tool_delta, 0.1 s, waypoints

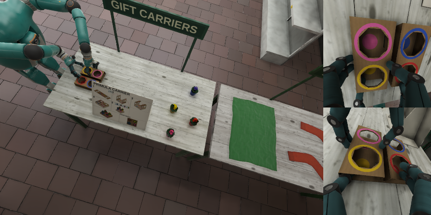R -518 1200 767, 70 58 -42, -23 -37 -90, 101, tips 0 -60 146, 12 59 147, -12 59 146. L -438 1186 765, -5 98 -21, -28 -21 -94, 72, tips 0 30 146, 12 -59 146, -12 -59 146. Base. Camera 1240, 11 92 37, 99 -12 0

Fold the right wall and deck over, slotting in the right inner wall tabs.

R492497506501499499501t500493499i500500500m500488501 L502497501495500500485t500481495i500509501m500509501 B501500500
